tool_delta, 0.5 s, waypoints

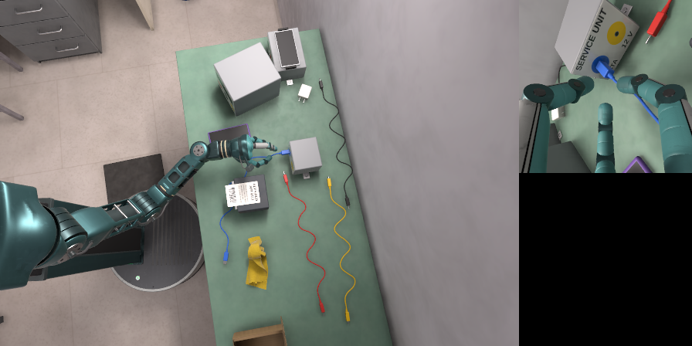R 34 1176 314, 83 55 8, -55 84 -5, 31, tips 0 -24 153, 21 12 152, -21 12 153. Base. Camera 1253, 0 98 19, 100 0 0

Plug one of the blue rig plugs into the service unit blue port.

R487496493497497499504t500498500i502501500m498501500 B500500500
